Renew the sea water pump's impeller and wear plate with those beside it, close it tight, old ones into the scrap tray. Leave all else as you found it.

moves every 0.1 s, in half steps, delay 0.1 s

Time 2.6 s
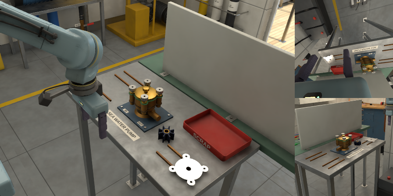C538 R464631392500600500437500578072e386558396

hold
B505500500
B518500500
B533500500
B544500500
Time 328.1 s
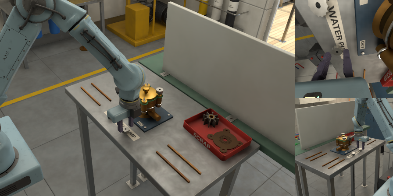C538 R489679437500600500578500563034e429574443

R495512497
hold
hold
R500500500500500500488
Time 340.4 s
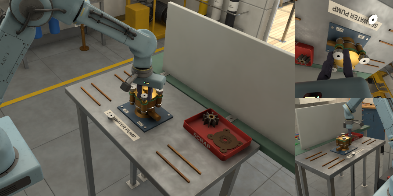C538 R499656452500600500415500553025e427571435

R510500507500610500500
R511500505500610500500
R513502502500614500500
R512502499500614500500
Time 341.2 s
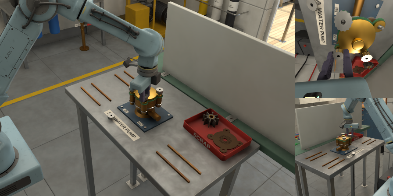C538 R503656453500600500566500575025e427576450

R505502489500616500500
R502502487500616500500
R499502488500616500500
R497502487500618500500
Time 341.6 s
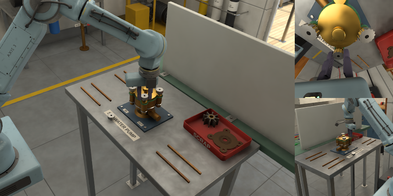C538 R504656450500600500600500495025e427581459

R495502488500618500500
R492502489500614500500
R490502493500614500500
R491502495499600502500e498540548
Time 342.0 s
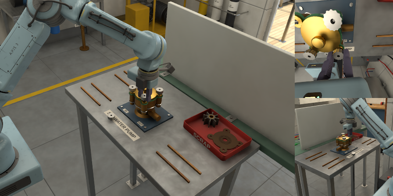C538 R503656448500600500559500419025e426588469

R495502497499558502500
R498502499500518500510
R500502500500502500509
hold
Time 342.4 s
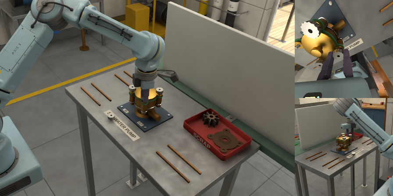C538 R502656448500600500525500403031e426591473

hold
R502500501500484500500
R509500500500440500500
R515500501500400500500
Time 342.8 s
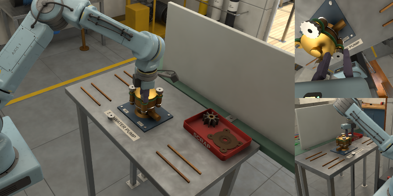C538 R502657448500600500536500407034e426589470

R513500505500386500500
R510498512500386500500
R505498516500384500500
R503500515500382500500
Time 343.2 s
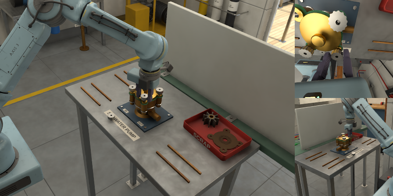C538 R505657449500600499594500467034e427582460

R501500516500384500500
R496498516500384500500
R492498516500384500500
R489500512500384500500
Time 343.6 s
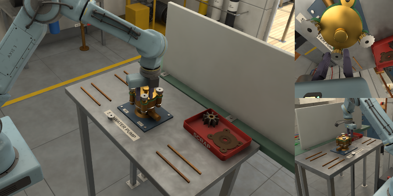C538 R505656453501600500585500553034e428577451

R487500509499384502500
R486500506499384502500
R485500503500384500500
R483500498500386500500
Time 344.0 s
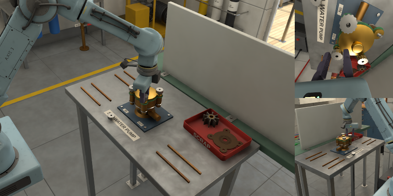C538 R502657455500600500512500599034e427573443

R484500496500386500500e496486473
R486500493500390500500
R488500492500392500500
R491500487500388500500
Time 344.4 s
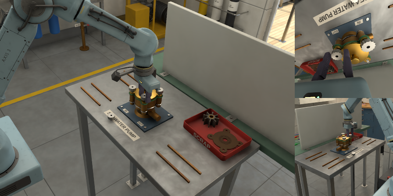C538 R499657454500600500432501574034e427570436

R494500486500390500500
R497500485500392500500
R498500486500394500500
R501500485500396500496
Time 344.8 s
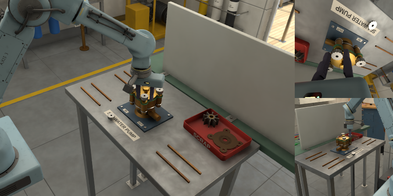C538 R497657450500600500401500489034e428569429

R506498488500394500500
R512498490500396500500
R512500495500414500488
R505502498500456500500
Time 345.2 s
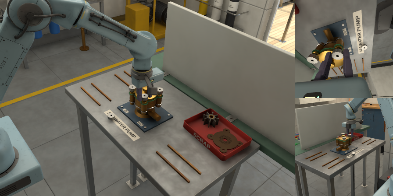C538 R499656448500600500430500429028e430570423

hold
hold
hold
R498500499500500500490
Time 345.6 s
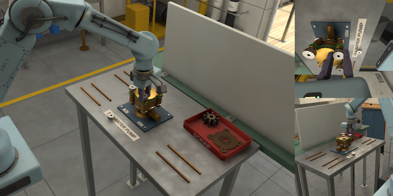C538 R499656448501600500438500421025e430570422

hold
hold
R495502504500546500500
R494502508500592500500
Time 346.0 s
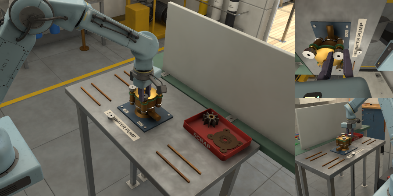C538 R499656448501600499428500430025e430570423

R495502511502606501500
R496502512500606500500
R498502513500606500500
R501502512500606500500
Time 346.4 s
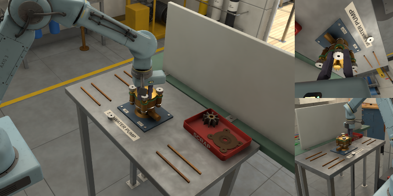C538 R498656450500600500400500493025e428570429

R504502511500608500500
R505502512500610500500
R508502511500612500500e497510541
R512502508500612500500
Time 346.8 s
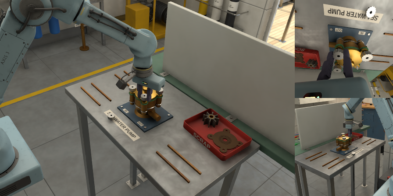C538 R499656453500600500436500577025e427571437

R512502506500612500500
R513502502500614500500
R513502500500616500500
R513502497500616500500
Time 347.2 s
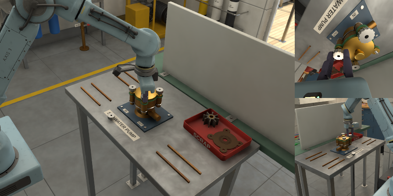C538 R502656454500600500517500599025e427574444

R512502495500618500500
R511502492500616500500
R510502489500618500500
R506502488500618500500e498522544
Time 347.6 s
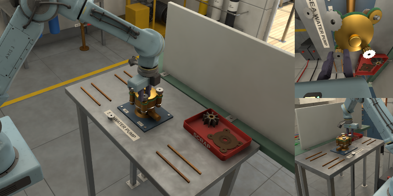C538 R504656452500600500587500549025e427577452

R503502486500618500500
R500502487500616500500
R497502487498618499500
R495502488498618499500
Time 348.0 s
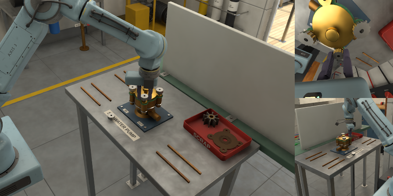C538 R504656450500600500596500473025e427582461

R492504489500616500500
R489504490500616500500
R489504495500602500500
R493502496500558500500
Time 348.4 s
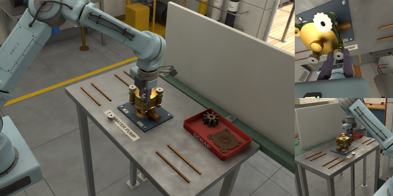C538 R503656448500600500541500409025e426589471

R498502499500518500510
R498502499500502500509
hold
hold
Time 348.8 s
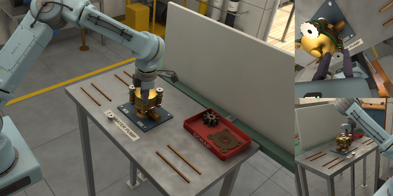C538 R502657447500600500525500403034e425590472

R502500501500484500500
R509500500500440500500
R515500501500400500500
R515498505500386500500
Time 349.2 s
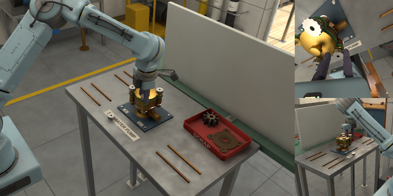C538 R503657448500600500553500415034e427586466

R510498512500384500500e507476459
R505500516500384500500
R503500515500384500500
R501498516500384500500
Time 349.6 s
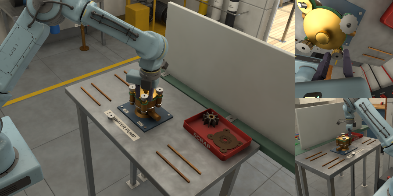C538 R505657451500600500600500500034e428581457

R496500516500384500500
R492500516500382500500
R490500511500384500500
R487500509500384500500
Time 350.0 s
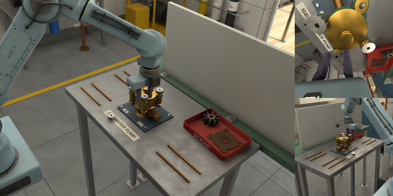C538 R504657453500600500571500570034e428576449

R485500508500382500500
R483500503500386500500
R485500499500386500500
R485500495500386500500
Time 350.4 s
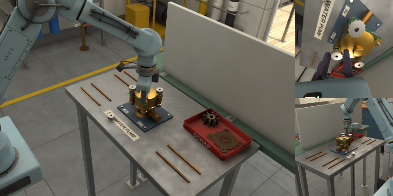C538 R501657455500600500490500599034e427572441

R486500493500390500500
R488500492500390500500
R490500488500390500500
R494498486500392500500
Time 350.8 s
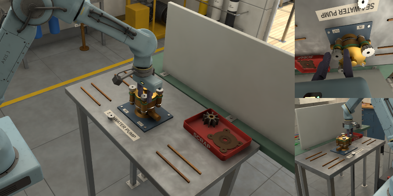C538 R498657453500600500418500557034e427570433

R496500487500394500500
R498500486500394500500e503496477
R501500485500394500496
R506500488500396500500
